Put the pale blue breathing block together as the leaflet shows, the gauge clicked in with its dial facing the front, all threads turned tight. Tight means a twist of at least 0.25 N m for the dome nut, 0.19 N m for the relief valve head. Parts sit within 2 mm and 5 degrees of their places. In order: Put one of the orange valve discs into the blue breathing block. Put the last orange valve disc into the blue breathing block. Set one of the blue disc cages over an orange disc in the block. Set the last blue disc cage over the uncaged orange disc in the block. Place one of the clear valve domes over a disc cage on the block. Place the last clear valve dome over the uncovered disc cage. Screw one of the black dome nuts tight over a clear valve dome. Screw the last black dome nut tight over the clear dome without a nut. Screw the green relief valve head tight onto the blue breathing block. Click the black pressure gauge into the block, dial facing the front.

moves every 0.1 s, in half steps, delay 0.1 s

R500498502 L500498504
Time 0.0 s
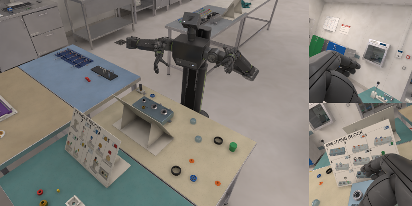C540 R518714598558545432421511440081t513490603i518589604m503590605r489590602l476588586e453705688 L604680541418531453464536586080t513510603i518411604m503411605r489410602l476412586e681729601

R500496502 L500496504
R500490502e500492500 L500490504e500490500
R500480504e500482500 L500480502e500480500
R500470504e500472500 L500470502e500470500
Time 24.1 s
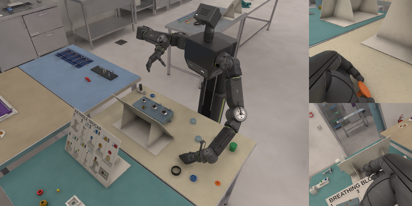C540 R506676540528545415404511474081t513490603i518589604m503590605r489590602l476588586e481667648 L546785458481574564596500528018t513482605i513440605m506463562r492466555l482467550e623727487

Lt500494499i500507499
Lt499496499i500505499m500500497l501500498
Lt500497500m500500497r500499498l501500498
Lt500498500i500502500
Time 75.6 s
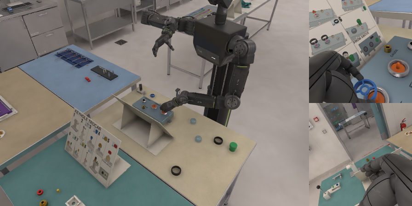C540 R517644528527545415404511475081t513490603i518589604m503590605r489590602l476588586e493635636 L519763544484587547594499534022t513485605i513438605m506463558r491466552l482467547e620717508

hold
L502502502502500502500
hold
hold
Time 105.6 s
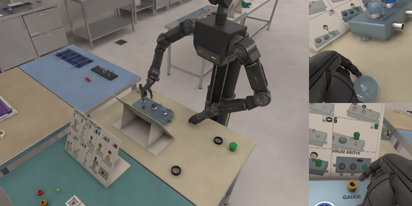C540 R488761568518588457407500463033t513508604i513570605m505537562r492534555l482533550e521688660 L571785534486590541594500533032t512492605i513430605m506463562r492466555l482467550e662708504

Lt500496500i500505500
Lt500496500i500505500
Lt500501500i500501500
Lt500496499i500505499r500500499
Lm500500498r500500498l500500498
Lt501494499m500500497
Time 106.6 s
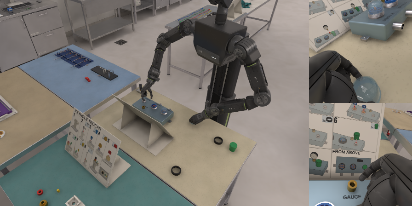C540 R488761568518588457407500463033t513508604i513570605m505537562r492534555l482533550e521688660 L571785534486590541594500533026t513488604i512436605m506463559r492466552l482467547e662708504

hold
R493498513500506500500 L500474500e505492486
R481498530500512500500 L500446500
R467500551500518500500 L500410500
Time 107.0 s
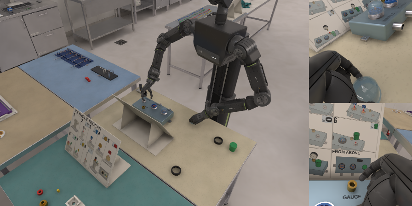C540 R487761569517588456407500464033t513508604i513570605m505537562r492534555l482533550e521688660 L571784533486590541594500533026t513489604i513436606m506463557r492466552l482466547e662708504

R454498566500524502500 L498390502
R452498571500524500500 L477382512
R456498564500524500500e506480522 L452390522
R466500549500518500500e503484516 L419416532500504500500
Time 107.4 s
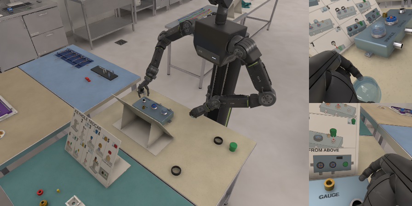C540 R480760579512588455403500476033t513508604i513570605m505537562r492534555l482533550e523685665 L570766534486590541594500533026t513488604i513436606m506463557r492466552l482466547e665703499

R477500534500514502500e503490510 L395442540500508500500
R488500517e503496506 L382468545500512500500
Re500500502 L378482547502512500500
L378492547502510500500
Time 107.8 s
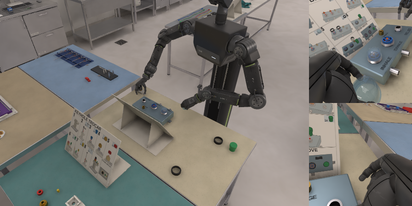C540 R474760586507588454401500485033t513508604i513570605m505537562r492534555l482533550e524683667 L553754541487590541595500530026t513488604i513436606m506463557r492466552l482466547e650711500

R502498500 L378494547500508502500
L378498549500508502500
L378500547500508502500e369504536
L378504547500510500500
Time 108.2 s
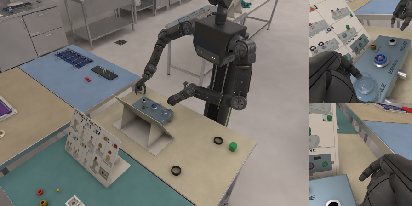C540 R474761586507588454401500486033t513508604i513570605m505537562r492534555l482533550e524683667 L530753550490590543597499524026t513488604i513436606m506463557r492466552l482466547e627717506

L380512545500510500500
L387526542500508502500
R504498500 L403540537500506502500
L438548526e428476531
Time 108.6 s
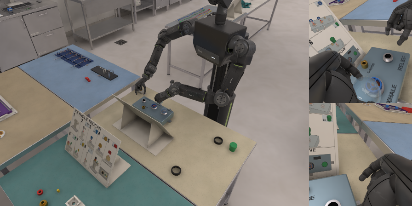C540 R474761586507588454401500486033t513508604i513570605m505537562r492534555l482533550e524683667 L508756558493590544598499518026t513488604i513436606m506463557r492466552l482466547e604715514

L471544513e455480510
L492530501e480490500
Le492496499
hold
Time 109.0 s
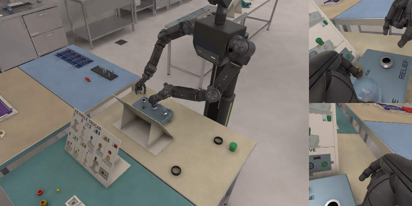C540 R474761586507588454401500486033t513508604i513570605m505537562r492534555l482533550e524683667 L499764562494590544599499516026t513488604i513436606m506463557r492466552l482466547e594711517

hold
hold
L506508499
L508514497e498496496
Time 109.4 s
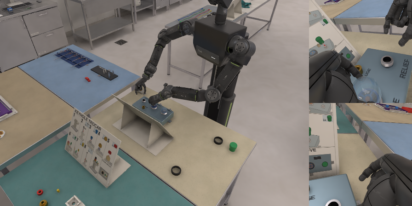C540 R474761586507588454401500485033t513508604i513570605m505537562r492534555l482533550e524683667 L499764562493590543599500516026t513488604i513436606m506463557r492466552l482466547e594711517

L508518497e493494493
L504516498e489492491
L504516500e489494495
L502514500e489494495
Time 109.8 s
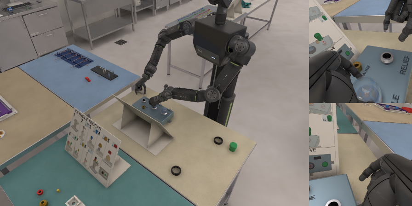C540 R474761586507588454401500485033t513508604i513570605m505537562r492534555l482533550e524683667 L500767562493590544599500516026t513488604i513436606m506463557r492466552l482466547e593710516

Le492494497
hold
hold
hold
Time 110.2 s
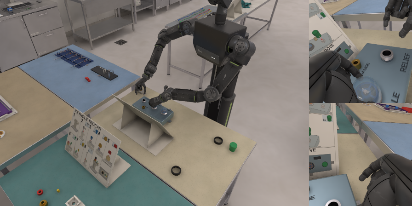C540 R474761586507588454401500485033t513508604i513570605m505537562r492534555l482533550e524683667 L500769562493590544599500516026t513489604i513436606m506463557r492466552l482466547e592709515

Lt500498500i500503500
Lt500501500i499500500
L504500500i500499500
Lt500502500i500498500
Lt500502500i501498500
Lt500503500i500497500
Lt500505500i500493500m500500502r500500501l500500501
Lt500503500m500500503r500500502l500501502
Lt500501500m500500504l500501502
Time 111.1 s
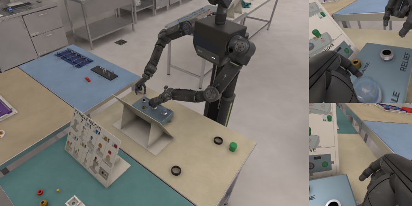C540 R474761586507588454401500485033t513508604i513570605m505537562r492534555l482533550e524683667 L500769561493590544599499516035t512494604i513429606m506463558r492466552l482466547e592709515

Lr500500502l500501502
hold
Lm500500501r500500502
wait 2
L502474500t500507500i500494500
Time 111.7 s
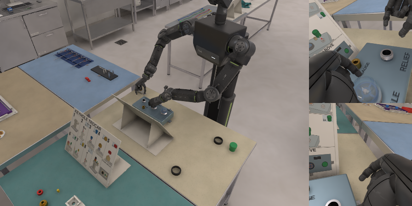C540 R474761586507588454401500485033t513508604i513570605m505537562r492534555l482533550e524683667 L500769561493590544599500516036t513494604i513427606m506463562r492466556l482467550e592709515

L506448497t500509500i500491500
L525430484
L547428468498498500500
L578450451492496499500
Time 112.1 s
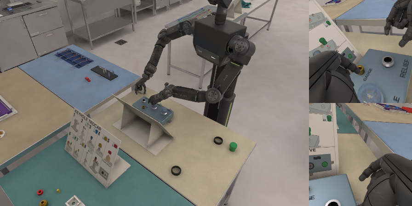C540 R474761586507588454401500485033t513508604i513570605m505537562r492534555l482533550e524683667 L502760560493590543599500517049t512502604i513418606m506463562r492466556l482467550e594710512

L599478439488496495500e583508436
L610500430486496495500e593504437
L614510427486496495500e597498439
L614516427486494495500e601492445
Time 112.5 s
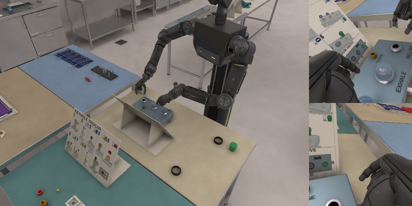C540 R474761586507588454401500485033t513508604i513570605m505537562r492534555l482533550e524683667 L519756549493593536598500520050t513503604i513418606m506463562r492466556l482467550e608711501

L616518427488494495500
L616518427488496495500
L616518427488496495500
L614518427488496495500
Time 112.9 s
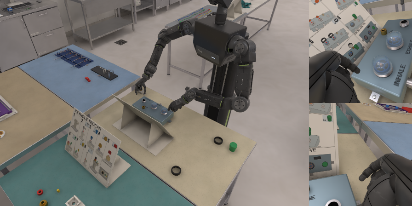C540 R474761586507588454401500485033t513508604i513570605m505537562r492534555l482533550e524683667 L539759535494596528597499523050t513503604i513418606m506463562r492466556l482467550e627709491

L614518427486494495500
L614518427486494495500e595448461
L616520427488496495500
L614520427488496495500
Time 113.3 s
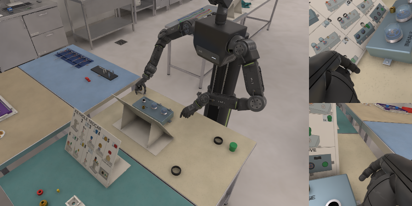C540 R474761586507588454401500485033t513508604i513570605m505537562r492534555l482533550e524683667 L559762521495598519596499526050t513503604i513418606m506463562r492466556l482467550e646702484

L614518427488496495500
L614518427486494495500
L614518429486494495500
L612518430486494495500
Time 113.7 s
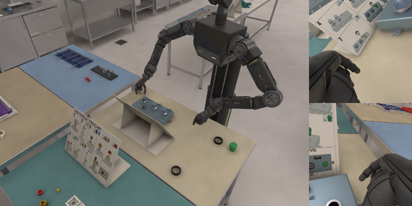C540 R474761586507588454401500485033t513508604i513570605m505537562r492534555l482533550e524683667 L579766508498599511596499530050t513503604i513418606m506463562r492466556l482467550e661690479

L610520430486496495500
L606524432486496495500
L599528437488496497500
L576532453492496499500e520472500
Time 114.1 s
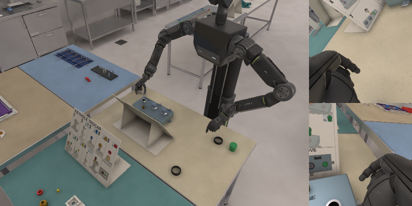C540 R474761586507588454401500485033t513508604i513570605m505537562r492534555l482533550e524683667 L598770494500600503595499532050t513503604i513418606m506463562r492466556l482467550e672678477

L549530469
L525522486
L512510495498500498500
L504502500
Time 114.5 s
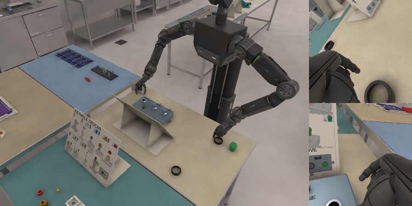C540 R474761586507588454401500485033t513508604i513570605m505537562r492534555l482533550e524683667 L607775489500600500594500534050t513503604i513418606m506463562r492466556l482467550e675674478

hold
hold
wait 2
L498500502
hold
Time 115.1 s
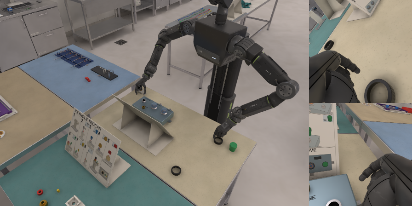C540 R474761586507588454401500485033t513508604i513570605m505537562r492534555l482533550e524683667 L607775489501600500594500533050t513503604i513418606m506463562r492466556l482467550e675674478

hold
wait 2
Lt500501500i501499500m499500504
Lt500503500i503496500m499497519
Lt500506499i506494499m499479535
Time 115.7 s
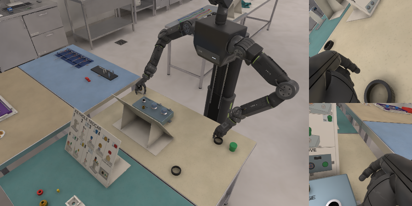C540 R474761586507588454401500485033t513508604i513570605m505537562r492534555l482533550e524683667 L607775489501600500594500533050t513503604i513418606m505463563r492466556l482467550e675675478

Lt500506499i506495499m500459536
Lm500452522
Lm501470506
Lm501484500
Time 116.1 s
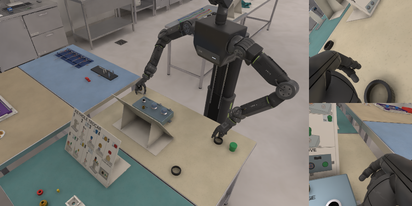C540 R474761586507588454401500485033t513508604i513570605m505537562r492534555l482533550e524683667 L607775489501600500594500533078t512510603i519412605m504426605r492466556l482467550e675675478

hold
L502502500t500498501i500503501m501504501
L502514500t500496501i500505501m500505500
L504530502t500496501m500505500
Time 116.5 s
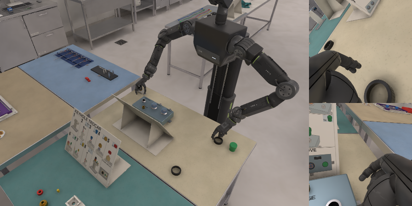C540 R474761586507588454401500485033t513508604i513570605m505537562r492534555l482533550e524683667 L607775489501600500594500533080t512510603i520412605m505412605r492466556l482467550e675675478

L502540502t500495501i500504500m500503500
L504542502
L502538500
L502530502
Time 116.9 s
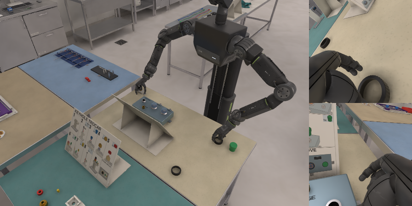C540 R474761586507588454401500485033t513508604i513570605m505537562r492534555l482533550e524683667 L607781489500600500594500533074t512505605i520418605m505418605r492466556l482467550e674680481

L502518500
Li500501500m500501500
Lt500490502i500507501m500507500r500500498l501499499
L500500502t500499500i500501500m500501500r500501500l501500500
